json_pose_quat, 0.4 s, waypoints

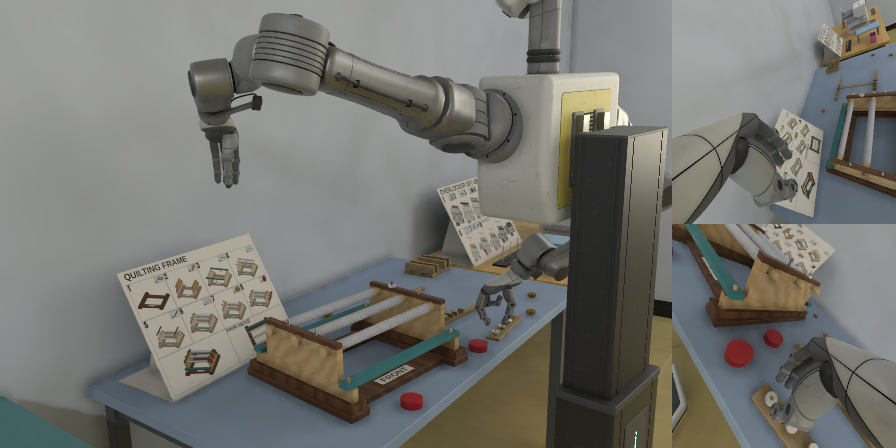R 322 -299 53, -1 0 -100, 87 49 0, 29, tips 15 28 134, 26 74 135, 7 73 135, -11 43 71. L 534 428 530, 0 0 -100, -76 64 0, 28, tips 15 -28 134, 25 -73 135, 7 -73 135, -11 -73 131. Base. Camera -599 1245 739, 69 -69 -22, -71 -70 -3
{"right": {"position": [0.322, -0.299, 0.053], "rotation": [0.003, -0.504, -0.864, 0.000], "gripper": 0.029, "thumb": [0.015, 0.028, 0.134], "index": [0.026, 0.074, 0.135], "middle": [0.007, 0.073, 0.135], "ring": [-0.011, 0.043, 0.071]}, "left": {"position": [0.534, 0.428, 0.530], "rotation": [0.001, 0.421, -0.907, 0.000], "gripper": 0.028, "thumb": [0.015, -0.028, 0.134], "index": [0.025, -0.073, 0.135], "middle": [0.007, -0.073, 0.135], "ring": [-0.011, -0.073, 0.131]}, "base": [0.000, 0.000, 0.000]}

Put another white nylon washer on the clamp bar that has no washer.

{"right": {"position": [0.322, -0.298, 0.025], "rotation": [0.002, -0.503, -0.864, 0.001], "gripper": 0.030, "ring": [-0.011, 0.044, 0.071]}, "left": {"position": [0.535, 0.429, 0.530], "rotation": [0.001, 0.418, -0.908, -0.001], "thumb": [0.015, -0.028, 0.135], "index": [0.025, -0.073, 0.136], "ring": [-0.011, -0.074, 0.131]}, "base": [0.000, 0.001, 0.000]}
